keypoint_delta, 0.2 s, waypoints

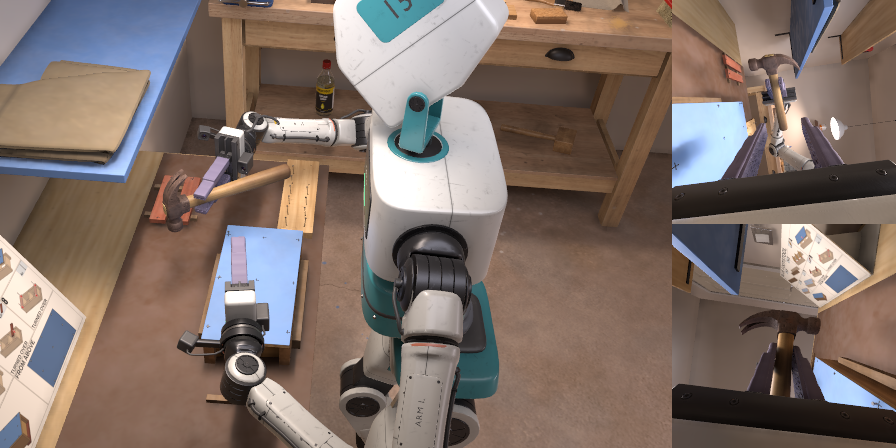R -201 920 1089, -28 1 -96, 0 100 0, 24. L -114 903 920, -12 0 99, 0 -100 0, 57. Base. Camera 1974, 4 66 75, 100 -6 0

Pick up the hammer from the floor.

R506502472500522500500475500 L494512493471504495471495495 B500500500
